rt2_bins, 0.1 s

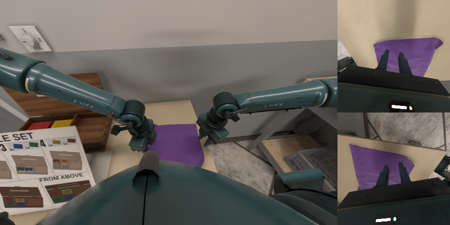R 321 -194 82, -2 8 -100, -94 -35 -1, 27. L 326 43 83, -1 -8 -100, 94 -35 2, 27. Base. Head -8 48. Camera 107 -11 526, 66 -9 -74, -14 -99 0

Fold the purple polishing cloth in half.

0 135 128 130 129 129 109 192 136 127 130 126 129 147 193 128 128 128 128 128
